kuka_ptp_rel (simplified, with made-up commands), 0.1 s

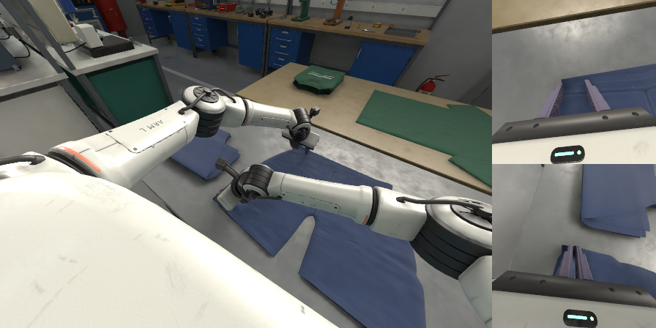R joints 75 -10 -105 81 -114 42 17, 354 271 19, 8 57 -82, 99 -12 1, 8. L joints 82 10 -110 48 -105 44 -136, 725 106 20, 53 -6 -85, -12 -99 0, 54. Torso joints 365. Base. Head 31 49. Camera 137 40 532, 56 34 -75, 51 -86 0

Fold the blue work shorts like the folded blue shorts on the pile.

R: GRIP(4.7)
L: PTP_REL {A1 -0.04, A2 -0.04, A3 0.02, A4 -0.11, A5 0.05, A6 -0.01, A7 -0.09}
